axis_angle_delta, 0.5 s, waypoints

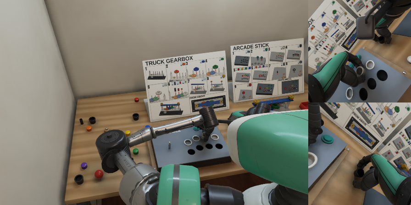R 594 -52 15, 1 0 -100, 95 31 1, 47, tips 14 16 124, 24 78 126, 6 78 125, -10 40 66, -22 39 60. L 503 90 64, 0 0 -100, -100 5 0, 26, tips 14 -24 124, 24 -63 125, 6 -66 125, -10 -43 56, -22 -42 51. Base. Camera -183 212 789, 77 11 -63, 12 -99 -2

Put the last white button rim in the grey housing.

right position: 0.0 -0.1 -0.2; rotation: -0.64 0.73 -0.22 0.3; gripper: 4.8; thumb: 0.1 0.0 0.0; index: 0.0 0.1 0.0; middle: 0.0 0.1 0.0; ring: 0.0 0.0 0.0; little: 0.0 0.0 0.0
left position: 0.0 0.2 0.8; rotation: -0.15 -0.99 0.00 1.8; gripper: 4.0; thumb: 0.1 0.5 0.0; index: 0.0 -1.1 0.0; middle: 0.0 -0.6 0.0; ring: 0.0 0.2 0.5; little: 0.1 0.2 0.6
